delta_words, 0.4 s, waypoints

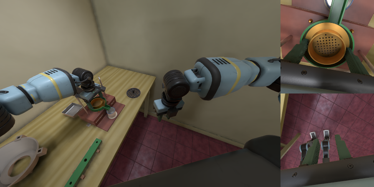R 114 400 237, 0 100 1, 96 0 28, 36. L -286 477 395, 0 100 0, -39 1 -92, 84. Base. Head -12 45. Camera 570, 0 71 71, 100 0 0

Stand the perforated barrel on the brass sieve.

R right 0 L right 1 up 12 B500500500 E501500
